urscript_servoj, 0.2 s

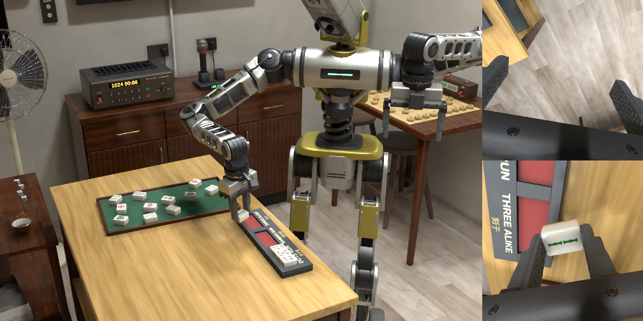R joints 48 48 -56 99 -112 95 -16, 427 -244 72, -7 4 -100, 84 -53 -8, 38. L joints 122 32 -107 74 -65 98 -140, 506 197 377, 0 0 -100, 0 100 0, 110. Torso joints 448. Base. Camera 1840 98 903, -88 -21 -42, -22 97 -2
servoj([0.8411, 0.8361, -0.9859, 1.7247, -1.9518, 1.6609, -0.2738]) # right
rq_move(167) # right
servoj([2.1249, 0.5606, -1.8627, 1.2894, -1.1315, 1.7177, -2.4487]) # left
rq_move(0) # left
set_torso([0.448])
set_base([0.000, 0.000, 0.0000])

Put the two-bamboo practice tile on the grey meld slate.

servoj([0.8997, 0.6671, -1.0032, 1.5909, -1.9929, 1.6885, -0.1068]) # right
rq_move(188) # right
set_base([0.000, 0.000, -0.0002])
